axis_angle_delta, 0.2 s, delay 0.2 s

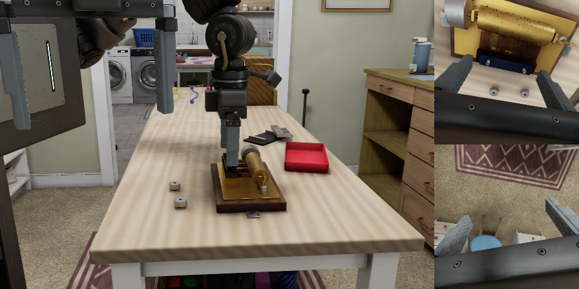R 500 -291 240, 0 0 -100, 71 71 0, 110. L 508 91 81, -1 -1 -100, 39 -92 0, 96. Camera 700 -572 307, -29 91 -30, 95 31 0

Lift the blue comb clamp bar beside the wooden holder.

right position: 0.0 0.0 0.0
left position: 0.0 0.0 -1.3; rotation: 0.14 -0.34 -0.93 0.8
